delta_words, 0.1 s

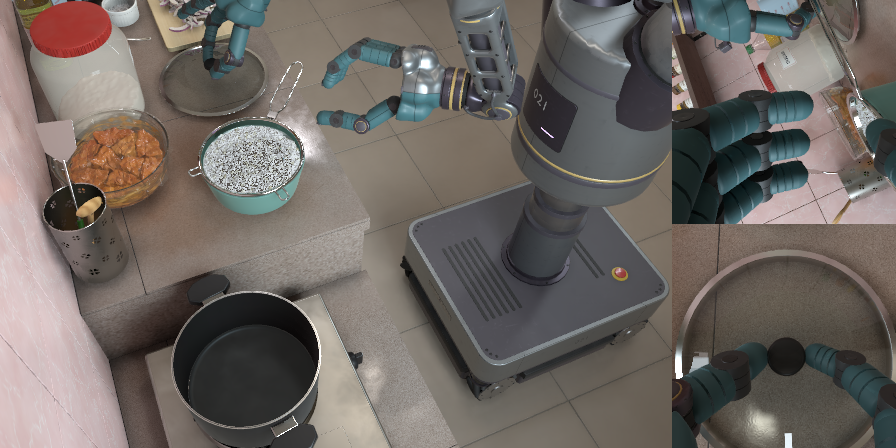R -282 1057 1261, -45 87 -21, -41 1 91, 34, tips 0 -30 232, 37 164 206, 0 32 235, -37 159 212. L -1 922 1066, -96 9 28, -6 88 -47, 57, tips 0 97 232, 37 12 215, 0 11 215, -37 11 215. Camera 1958, 1 80 59, 100 -1 0

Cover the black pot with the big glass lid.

R left 2 down 3 away 3 tipaway 1 close 18t500523491i500490508m500464486r500496503 L right 0 close 1t500500500i500500500m500500500r500501500
